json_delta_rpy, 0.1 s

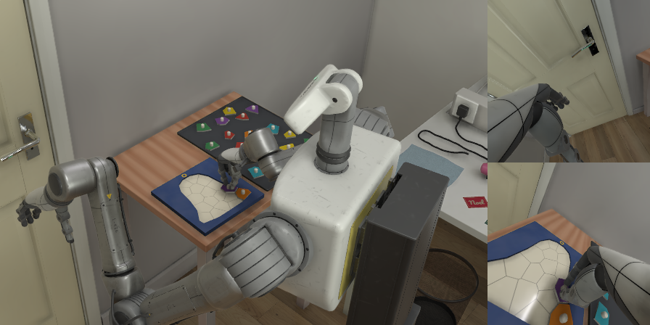R 478 -317 36, 0 0 -100, 96 -27 0, 0, tips 16 38 135, 18 63 136, 7 47 77, -11 44 68. L 635 225 224, 0 0 -100, -100 0 0, 104, tips 9 10 133, 25 -112 135, 6 -113 135, -11 -113 131. Base. Camera -297 971 1341, 38 -68 -63, -86 -51 3

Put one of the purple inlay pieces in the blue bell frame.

{"right": {"position": {"x": -0.1, "y": -0.5, "z": -1.0}}}
